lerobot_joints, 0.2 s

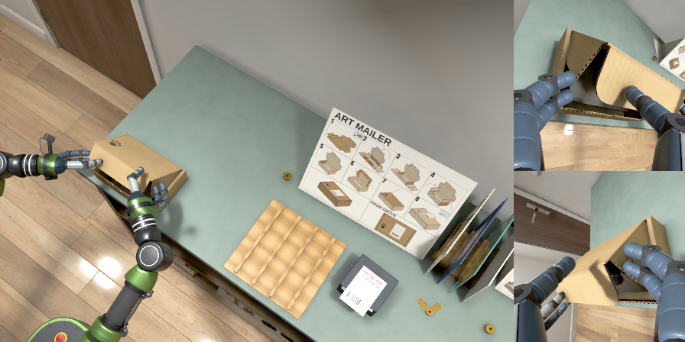R joints -1 8 100 89 -56 74, 669 -50 983, 74 53 -42, 5 -66 -75, 55, tips 0 -36 145, 12 35 147, -12 35 147. L joints 10 2 107 78 -68 72, 633 149 946, 76 -36 -54, -1 -84 55, 55, tips 0 37 145, 12 -35 147, -12 -37 147. Torso joints 583. Base. Camera 367 -623 2207, 36 26 -90, 57 -82 0
{"right_j1.pos": -0.8, "right_j2.pos": 7.9, "right_j3.pos": 99.6, "right_j4.pos": 89.1, "right_j5.pos": -55.5, "right_j6.pos": 73.6, "right_grip.pos": 43, "right_thumb_x.pos": 0.0, "right_thumb_y.pos": -36.4, "right_thumb_z.pos": 145.1, "right_index_x.pos": 11.5, "right_index_y.pos": 35.4, "right_index_z.pos": 146.6, "right_middle_x.pos": -11.5, "right_middle_y.pos": 35.1, "right_middle_z.pos": 146.7, "left_j1.pos": 10.1, "left_j2.pos": 2.3, "left_j3.pos": 106.9, "left_j4.pos": 77.7, "left_j5.pos": -67.6, "left_j6.pos": 72.4, "left_grip.pos": 44, "left_thumb_x.pos": 0.0, "left_thumb_y.pos": 36.9, "left_thumb_z.pos": 145.3, "left_index_x.pos": 11.5, "left_index_y.pos": -34.5, "left_index_z.pos": 146.6, "left_middle_x.pos": -11.5, "left_middle_y.pos": -36.6, "left_middle_z.pos": 146.5, "t1.pos": 582.7, "forward.pos": 0.0, "left.pos": 0.0, "turn_left.pos": 0.0}

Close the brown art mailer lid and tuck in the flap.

{"right_j1.pos": -0.7, "right_j2.pos": 10.5, "right_j3.pos": 98.9, "right_j4.pos": 82.5, "right_j5.pos": -52.5, "right_j6.pos": 89.3, "right_grip.pos": 44, "right_thumb_x.pos": 0.0, "right_thumb_y.pos": -37.1, "right_thumb_z.pos": 145.2, "right_index_x.pos": 11.5, "right_index_y.pos": 35.0, "right_index_z.pos": 146.3, "right_middle_x.pos": -11.5, "right_middle_y.pos": 34.9, "right_middle_z.pos": 146.8, "left_j1.pos": 7.2, "left_j2.pos": 2.7, "left_j3.pos": 112.0, "left_j4.pos": 63.6, "left_j5.pos": -67.4, "left_j6.pos": 89.4, "left_grip.pos": 45, "left_thumb_x.pos": 0.0, "left_thumb_y.pos": 38.3, "left_thumb_z.pos": 145.7, "left_index_x.pos": 11.5, "left_index_y.pos": -35.4, "left_index_z.pos": 146.6, "left_middle_x.pos": -11.5, "left_middle_y.pos": -36.3, "left_middle_z.pos": 146.6, "t1.pos": 582.6, "forward.pos": -0.1, "left.pos": 0.0, "turn_left.pos": 0.0}
